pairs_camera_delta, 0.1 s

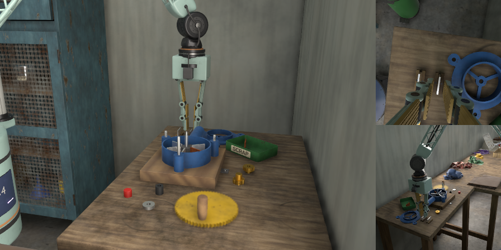R 11 -6 1203, -1 96 30, 97 7 -21, 22. Base. Camera 407, 1 -95 -30

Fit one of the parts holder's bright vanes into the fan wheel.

position x=+0 y=+14 z=+4 rotation rx=+0.0 ry=+0.0 rz=-0.1 | base forward=+0 left=+0 turn_left=+0.0
